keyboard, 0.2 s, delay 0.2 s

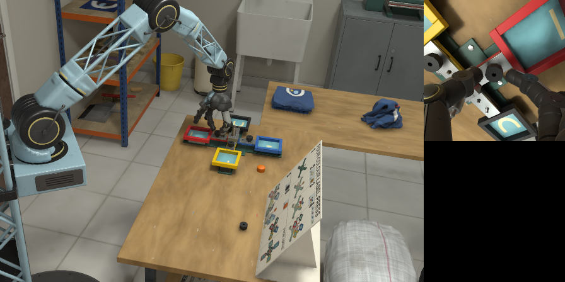R 94 1039 1813, 3 100 -3, -64 4 76, 33, tips 0 -29 176, 30 108 169, 0 27 178, -30 108 169. Base. Camera 1117, 4 52 85, 100 -7 0

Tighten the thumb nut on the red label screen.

> f2 s1 q20 index 0 2 -1 ring 0 1 -1
